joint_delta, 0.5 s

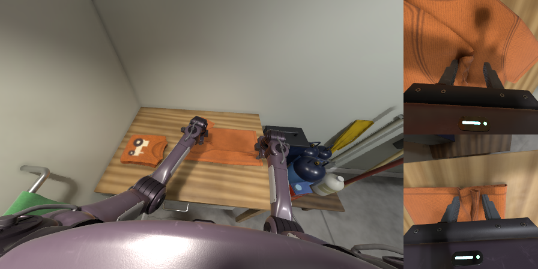R joints 12 1 9 83 -3 -85 -96, 550 -283 468, 18 0 -98, -98 1 -18, 43. L joints 28 -6 -22 62 3 -75 -71, 622 56 472, 28 -1 -96, 96 -1 28, 50. Torso joints 850. Base. Head 5 52. Camera 130 6 1154, 61 5 -79, 9 -100 0

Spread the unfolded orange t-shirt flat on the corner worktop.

R553508492434500514507500 L550492502423496558505500 B500500500 E501500
